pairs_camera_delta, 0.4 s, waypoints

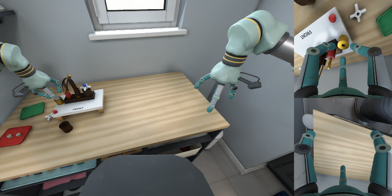R 277 -7 454, 0 73 69, -100 1 -1, 142, tips 0 -82 147, 71 41 147, -71 41 147. L -493 -16 573, 5 59 81, -95 27 -13, 43, tips 0 30 146, 26 -15 146, -26 -15 146. Base. Camera 510, 0 -72 -69

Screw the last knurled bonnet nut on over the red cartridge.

R: position x=+1 y=+0 z=+1 | L: position x=-1 y=+20 z=+17 rotation rx=+0.4 ry=-0.3 rz=-0.4 grip=-1 thumb thumb_x=+0 thumb_y=+0 thumb_z=+0 index index_x=+0 index_y=-1 index_z=+0 middle middle_x=+0 middle_y=+0 middle_z=+0
